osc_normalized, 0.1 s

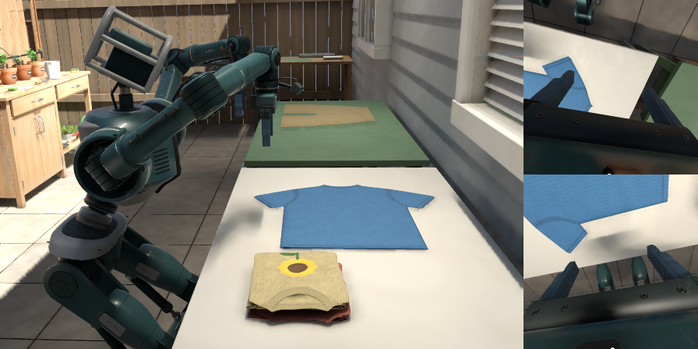R 416 -13 1044, 0 0 -100, 0 -100 0, 110. L 306 325 1056, 0 0 -100, 0 100 0, 110. Base. Camera 514 -1454 1387, -8 95 -30, 100 7 -3

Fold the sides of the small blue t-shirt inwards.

[0.000, 0.000, 0.000, 0.000, 0.000, 0.000, -1.00, 0.000, 0.000, 0.000, 0.000, 0.000, 0.000, -1.00, 0.030, -0.001, 0.000]
